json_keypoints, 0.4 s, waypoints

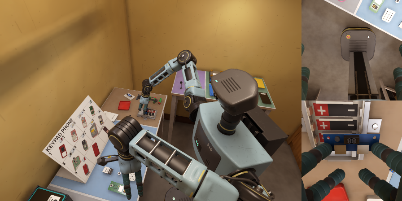R 303 -551 67, 15 -5 -99, 41 91 2, 47, tips 19 -31 131, 19 31 131, -19 17 128, -19 -17 128. L 440 84 393, 0 0 -100, 0 -100 0, 112, tips 19 66 131, 19 -66 131, -19 -66 131, -19 66 131. Base. Camera 432 364 965, -15 -73 -66, -98 20 0
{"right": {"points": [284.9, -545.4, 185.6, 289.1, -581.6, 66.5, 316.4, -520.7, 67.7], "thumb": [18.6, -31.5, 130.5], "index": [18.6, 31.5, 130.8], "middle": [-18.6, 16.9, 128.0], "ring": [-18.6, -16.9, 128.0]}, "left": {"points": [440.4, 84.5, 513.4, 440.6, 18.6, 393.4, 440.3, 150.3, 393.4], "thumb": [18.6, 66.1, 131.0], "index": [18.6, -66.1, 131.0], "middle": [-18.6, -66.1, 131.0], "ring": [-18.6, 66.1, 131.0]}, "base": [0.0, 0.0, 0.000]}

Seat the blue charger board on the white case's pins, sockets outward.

{"right": {"points": [284.2, -566.0, 164.4, 290.6, -598.1, 46.1, 312.3, -550.9, 45.8], "thumb": [18.6, -22.7, 128.8], "index": [18.6, 18.2, 128.2], "middle": [-18.6, 17.3, 127.9], "ring": [-18.6, -17.3, 127.9]}, "left": {"points": [440.1, 85.0, 513.4, 440.4, 19.1, 393.5, 440.1, 150.8, 393.4]}}
